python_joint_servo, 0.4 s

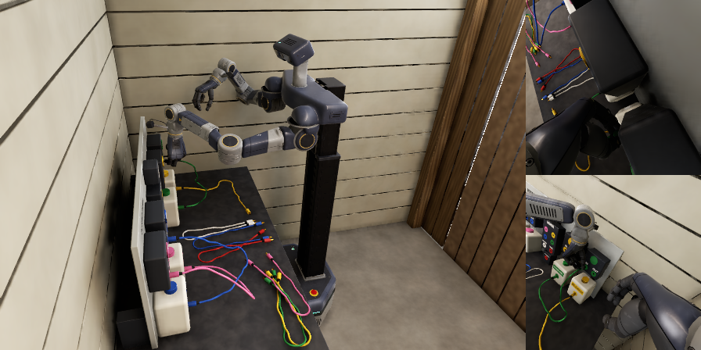R joints 72 82 -44 116 90 -86 28, 426 -230 386, 15 23 -96, 94 27 22, 24, tips 15 28 124, 23 66 125, 7 67 125, -10 40 66, -21 39 60. L joints 3 88 -71 52 72 -100 147, 608 -11 235, 19 -58 -79, 9 -79 61, 7, tips 13 -35 124, 22 -58 126, 6 -57 126, -10 -43 56, -22 -42 51. Torso joints 605. Base. Camera 580 1482 1014, -22 -83 -51, -97 25 2
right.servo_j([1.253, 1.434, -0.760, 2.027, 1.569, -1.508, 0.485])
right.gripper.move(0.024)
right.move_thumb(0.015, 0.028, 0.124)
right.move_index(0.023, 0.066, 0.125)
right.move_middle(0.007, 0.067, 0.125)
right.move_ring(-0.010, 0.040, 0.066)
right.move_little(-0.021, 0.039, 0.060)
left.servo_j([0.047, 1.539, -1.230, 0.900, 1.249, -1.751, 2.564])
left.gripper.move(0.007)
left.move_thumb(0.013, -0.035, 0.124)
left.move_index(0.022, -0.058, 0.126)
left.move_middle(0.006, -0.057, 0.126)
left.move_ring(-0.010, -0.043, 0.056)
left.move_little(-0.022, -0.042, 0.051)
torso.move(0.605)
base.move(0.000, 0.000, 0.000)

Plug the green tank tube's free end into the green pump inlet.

right.servo_j([1.251, 1.452, -0.744, 2.019, 1.584, -1.516, 0.492])
right.move_index(0.023, 0.067, 0.125)
left.servo_j([0.057, 1.571, -1.270, 0.910, 1.303, -1.747, 2.574])
left.gripper.move(0.016)
left.move_thumb(0.015, -0.030, 0.124)
left.move_index(0.024, -0.064, 0.125)
left.move_middle(0.007, -0.064, 0.125)
left.move_ring(-0.010, -0.040, 0.064)
left.move_little(-0.021, -0.039, 0.058)
torso.move(0.599)
